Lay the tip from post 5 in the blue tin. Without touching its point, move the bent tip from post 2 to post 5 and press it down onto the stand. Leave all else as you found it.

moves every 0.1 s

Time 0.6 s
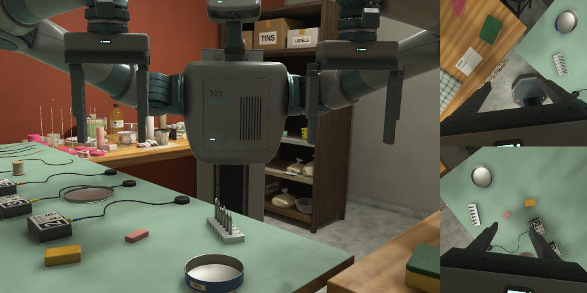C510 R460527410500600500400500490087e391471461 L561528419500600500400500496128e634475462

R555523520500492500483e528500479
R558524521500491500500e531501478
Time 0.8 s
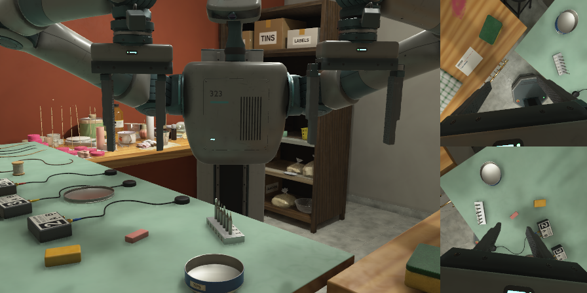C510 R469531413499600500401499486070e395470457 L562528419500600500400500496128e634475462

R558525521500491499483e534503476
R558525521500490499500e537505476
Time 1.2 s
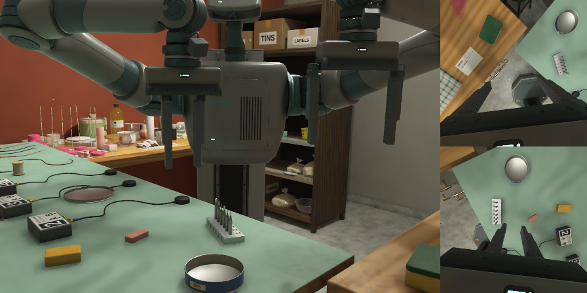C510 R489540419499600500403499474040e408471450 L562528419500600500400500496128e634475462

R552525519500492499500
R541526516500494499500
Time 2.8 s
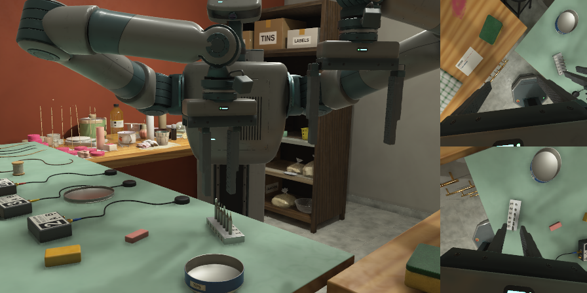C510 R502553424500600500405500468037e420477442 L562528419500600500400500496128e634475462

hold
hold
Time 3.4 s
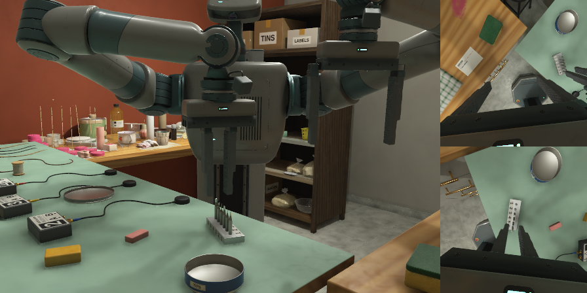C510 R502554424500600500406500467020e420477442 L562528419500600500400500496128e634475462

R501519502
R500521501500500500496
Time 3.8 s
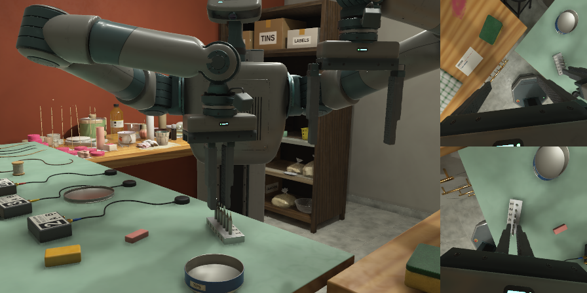C510 R503561424500600501406500467016e420480441 L562528419500600500400500496128e634475462

R500510502
hold
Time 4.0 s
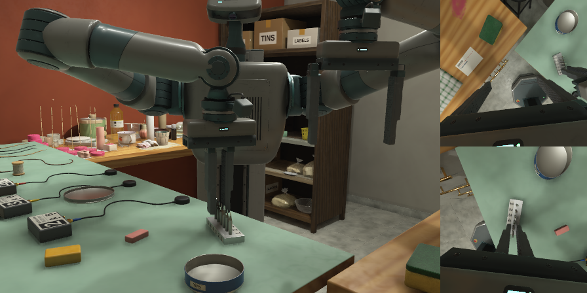C510 R503562424500600500406500467016e420481440 L562528419500600500400500496128e634475462

R500501501
R499500501499500499484
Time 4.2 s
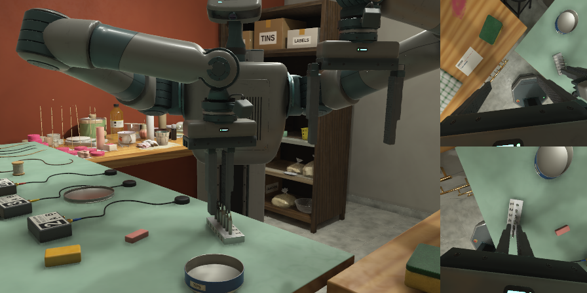C510 R503563424500600500406500467016e421481440 L562528419500600500400500496128e634475462

hold
R499499501500500500500
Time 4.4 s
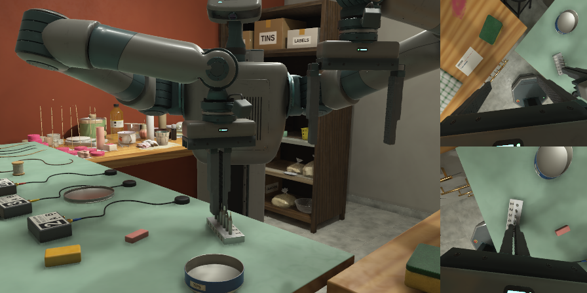C510 R502563424500600500406500467006e420481440 L562528419500600500400500496128e634475462

hold
hold
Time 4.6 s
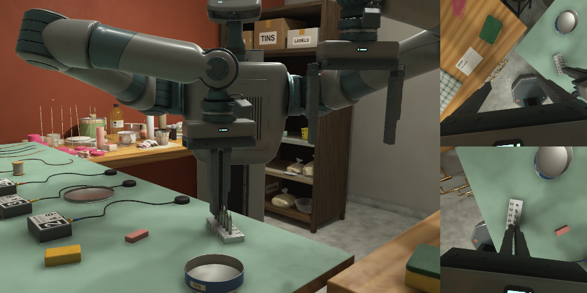C510 R502563424500600500406500467006e420481440 L562528419500600500400500496128e634475462

hold
R500492501
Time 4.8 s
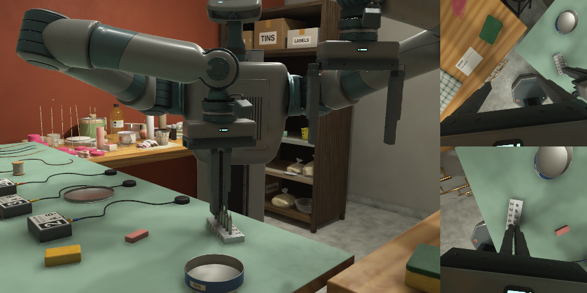C510 R502562424500600500406500467006e420481440 L562528419500600500400500496128e634475462

R500483501
R500474501
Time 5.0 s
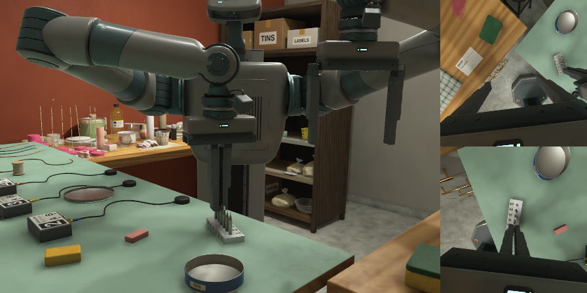C510 R503559424500600500406500467006e420479441 L562528419500600500400500496128e634475462

R499468500499500499500e499483506
R499463494497499498500
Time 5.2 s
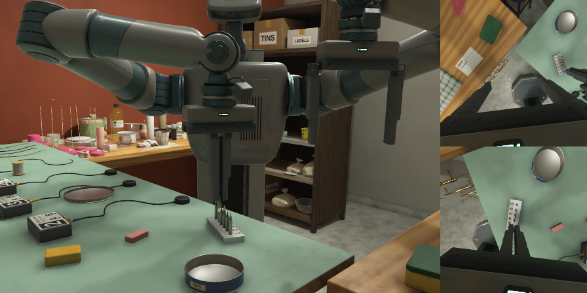C510 R503554424500600500406500467006e420478442 L562528419500600500400500496128e634475462

R499462486493498497500
R499472473488497494500
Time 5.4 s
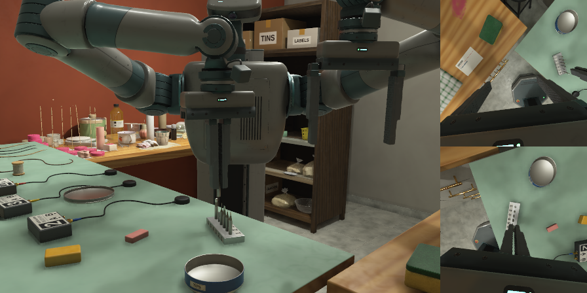C510 R502548421502600496406501466006e419474443 L562528419500600500400500496128e634475462

R499486463484495492500
R499497456481494490500e479508506
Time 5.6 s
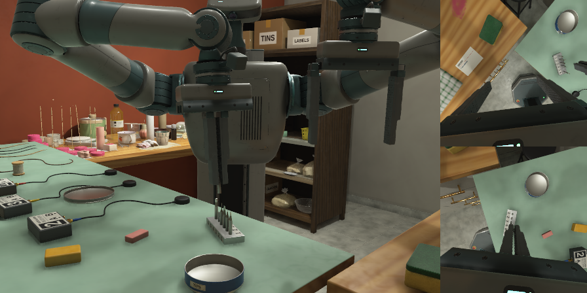C510 R502546415507599486407502463006e416474444 L562528419500600500400500496128e634475462

R499501454480494490500e477513505
R499501454479494490500e476516505
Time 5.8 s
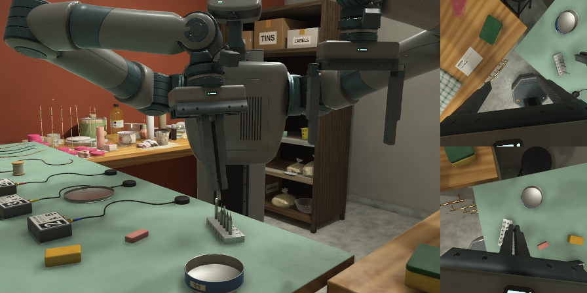C510 R502547406514596476409503460006e412475445 L562528419500600500400500496128e634475462

R500501454478494490500e476520504
R499504454478494489500e476524504
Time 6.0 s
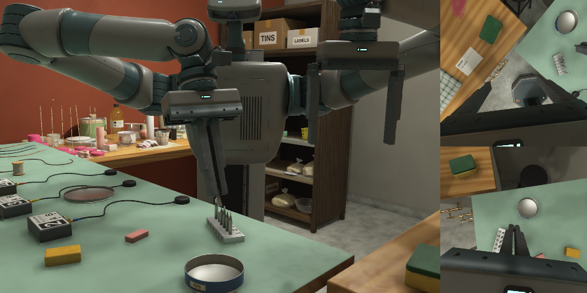C510 R502547399520591465410503456006e408478446 L562528419500600500400500496128e634475462

R500508454479494489500
R500513454479494489500
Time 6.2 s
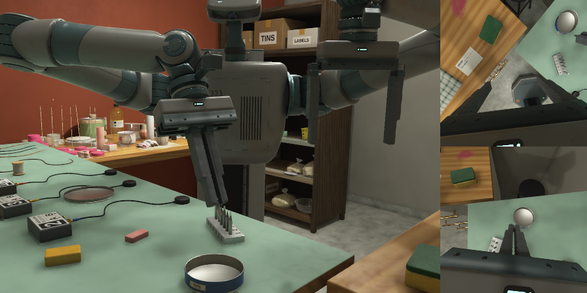C510 R502549391527585455412503452006e404482447 L562528419500600500400500496128e634475462

R499517455479494489500
R499519458479494490500
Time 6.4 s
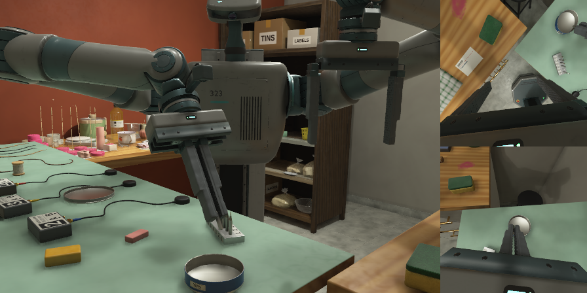C510 R502552383534577447414503449006e401489447 L562528419500600500400500496128e634475462

R499519461480494491500
R500516468483495492500
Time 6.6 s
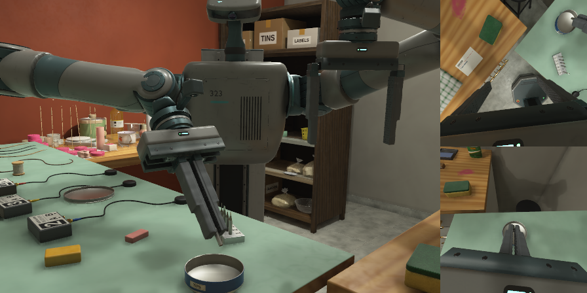C510 R502555376540569440416501446006e398496447 L562528419500600500400500496128e634475462

R500513476487496494500
R500508486
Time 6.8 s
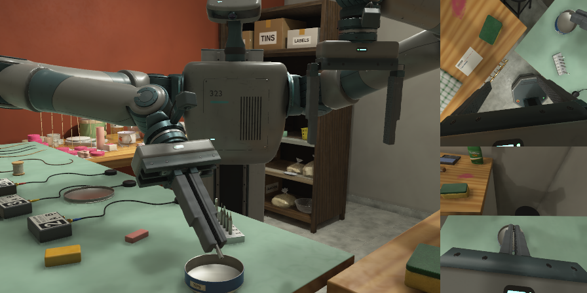C510 R502557371544563436417500444006e395503448 L561528419500600500400500496128e634475462

R499503494496499498500
R500500499
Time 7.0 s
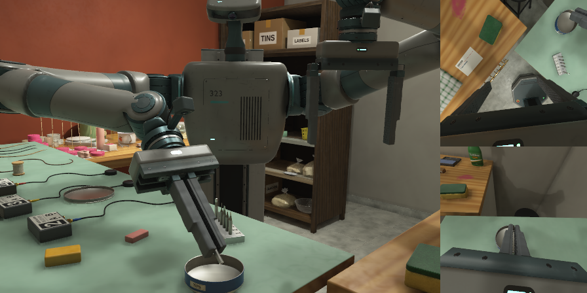C510 R502558371544562435417500444006e395504448 L562528419500600500400500496128e634475462

hold
hold
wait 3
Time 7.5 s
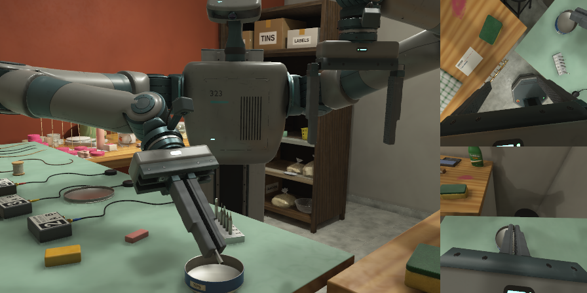C510 R502558371544562435417500444006e395504448 L562528419500600500400500496128e634475462

R501499501
hold
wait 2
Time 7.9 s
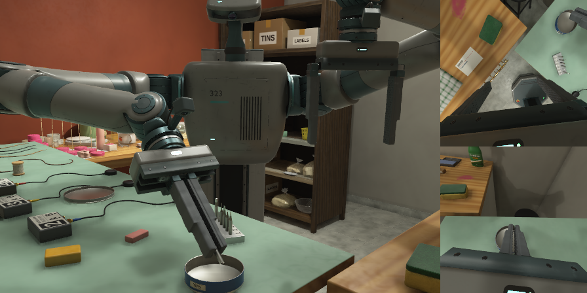C510 R502558371544562435417500444006e395504448 L562528419500600500400500496128e634475462

R501503506
R501508511
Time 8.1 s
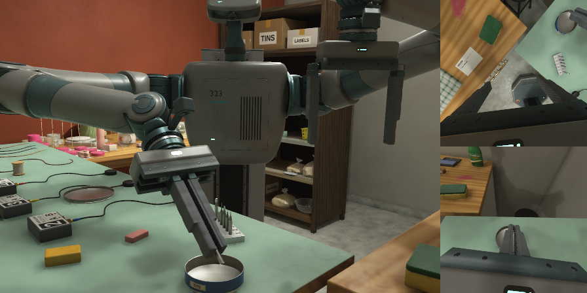C510 R502558371544562435417500444006e395504448 L562528419500600500400500496128e634475462

R501514511
R500517507
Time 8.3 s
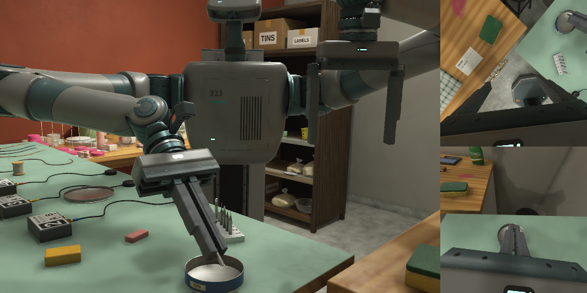C510 R503560373544562435417500444006e395506448 L562528419500600500400500496128e634475462

R500517504
R500515502
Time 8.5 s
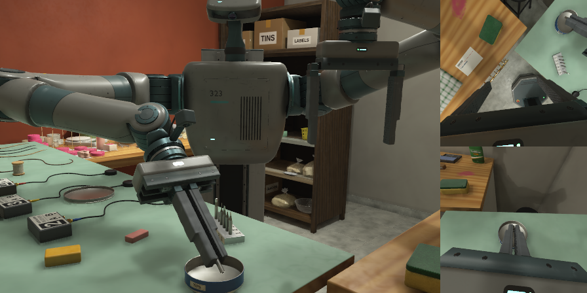C510 R503563374544562435417500444006e394508448 L562528419500600500400500496128e634475462

R500509501
hold
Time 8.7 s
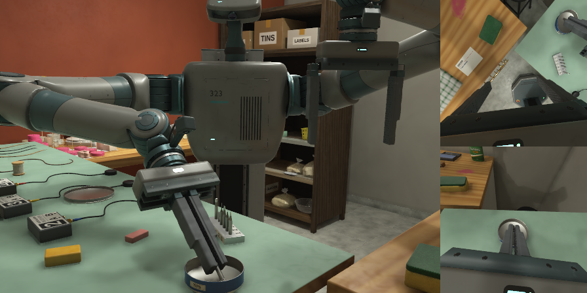C510 R503566374544562435417500444006e395510448 L562528419500600500400500496128e634475462

hold
hold
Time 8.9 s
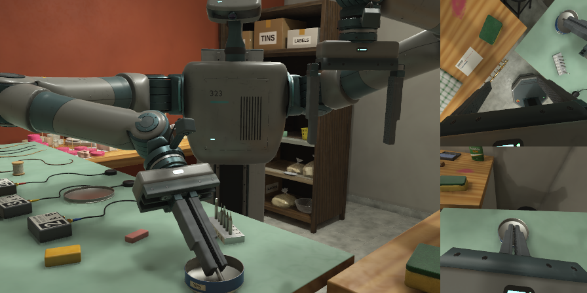C510 R503566374544562435417500444006e395510448 L562528419500600500400500496128e634475462

R500499501500500500510
hold
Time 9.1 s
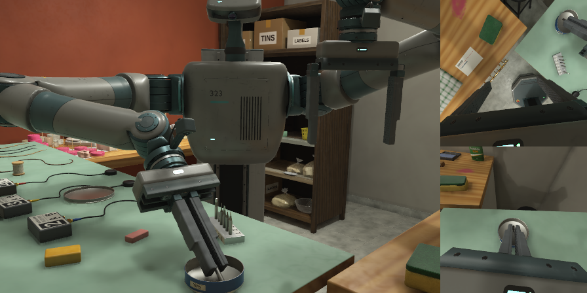C510 R503566374544562435417500444016e395510448 L562528419500600500400500496128e634475462

hold
hold
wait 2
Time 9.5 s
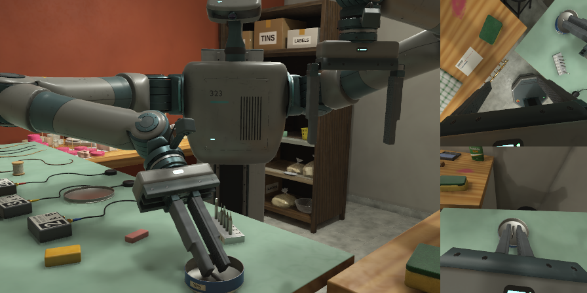C510 R503566374544562435417500444016e395510448 L562528419500600500400500496128e634475462

R500493502503501501500
R499486502507502503500
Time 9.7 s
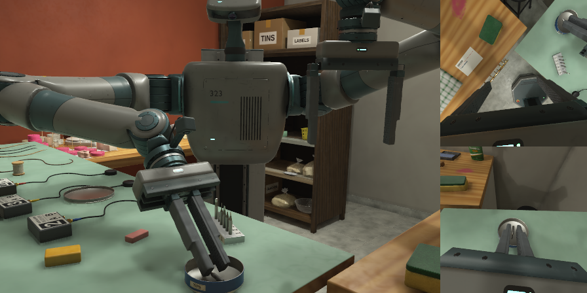C510 R502565374544563436417500444016e395510448 L561528419500600500400500496128e634475462

R498476503512504506500e517457493
R498470505516505508503e523449492
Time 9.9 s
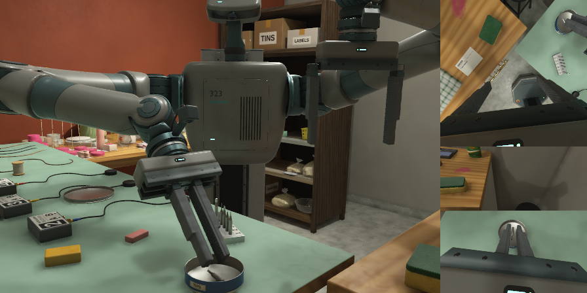C510 R502561374540569440416501446016e397504447 L561528419500600500400500496128e634475462

R499469512519506510500
R501473522520506510505
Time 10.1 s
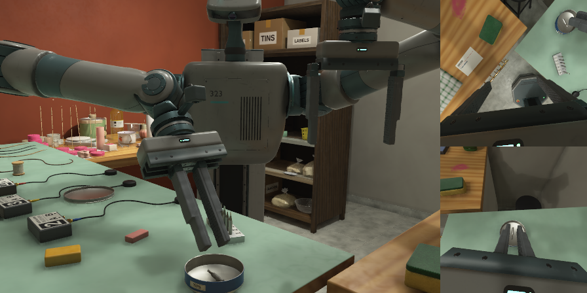C510 R502556376534577446414503449023e401495446 L562528419500600500400500496128e634475462

R503480533521506511500
R504486541521506511504
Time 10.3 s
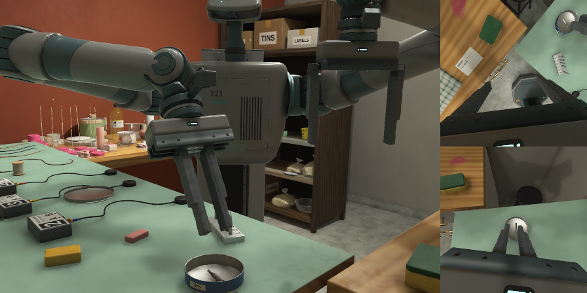C510 R502553381527585455412503453027e405488445 L562528419500600500400500496128e634475462

R506489546521506511500
R506490548521506511505
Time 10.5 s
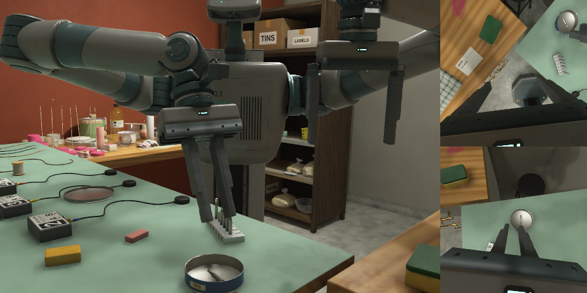C510 R503551389520591465410503456032e410483444 L562528419500600500400500496128e634475462

R506490548521506510500e531478494
R506490548521506510504
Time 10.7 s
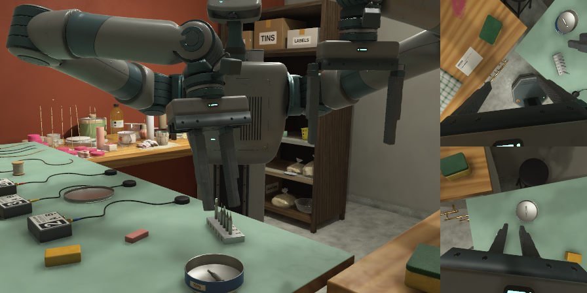C510 R504550396514596475408503460036e414479443 L562528419500600500400500496128e634475462

R505490547520506510500
R505491545519506510500
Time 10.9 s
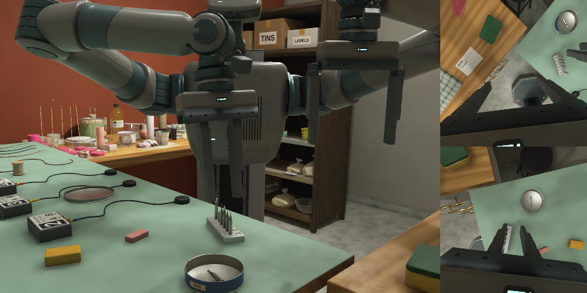C510 R505548404507599486407502463036e419476443 L562528419500600500400500496128e634475462

R504498537516505508500
R503506528512503506500
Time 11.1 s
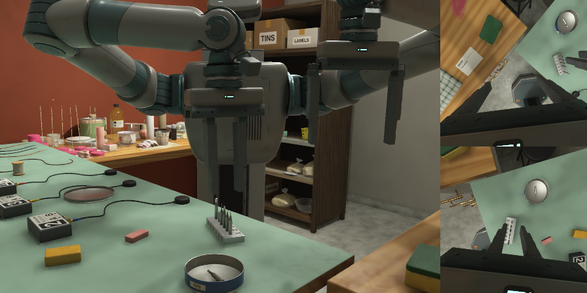C510 R506548410502600495406501466036e423474442 L562528419500600500400500496128e634475462

R501510517508502504500
R500511508504501502503
